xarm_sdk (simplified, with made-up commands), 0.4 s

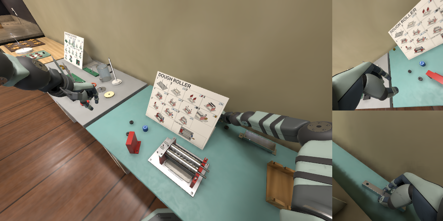R 650 -324 873, 23 42 -87, 87 -49 0, 5, tips 13 26 104, 13 51 106, 6 37 62, -8 34 55. L 475 262 1172, 0 0 -100, -98 18 0, 12, tips 13 -22 105, 13 -56 105, 5 -37 62, -8 -34 55. Base. Camera 136 -2 1480, 70 -1 -72, -2 -100 0
right.set_servo_cartesian([650.2, -323.9, 873.3, -179.8, -29.0, 60.7])
right.set_gripper_position(56)
right.move_thumb(12.8, 25.9, 104.4)
right.move_index(13.3, 50.7, 105.9)
right.move_middle(5.6, 37.0, 62.5)
right.move_ring(-8.1, 34.1, 55.5)
left.set_servo_cartesian([475.0, 262.3, 1171.9, -179.9, 0.1, -100.2])
left.set_gripper_position(128)
left.move_thumb(13.0, -21.9, 104.8)
left.move_index(12.9, -56.4, 105.2)
left.move_middle(5.1, -36.9, 61.8)
left.move_ring(-8.3, -34.2, 54.9)
base.move(0.0, 0.0, 0.0)

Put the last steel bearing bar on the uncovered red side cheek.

right.set_servo_cartesian([650.0, -323.7, 873.3, -179.8, -29.0, 60.7])
right.set_gripper_position(0)
right.move_thumb(13.7, 36.1, 101.7)
right.move_index(15.2, 38.2, 102.0)
right.move_middle(5.6, 37.0, 59.5)
right.move_ring(-8.1, 34.1, 52.5)
left.set_gripper_position(133)
left.move_thumb(13.1, -21.8, 104.8)
left.move_index(13.3, -55.6, 105.2)
left.move_middle(5.1, -37.1, 61.7)
left.move_ring(-8.3, -34.2, 54.3)
base.move(0.0, 0.1, 0.0)
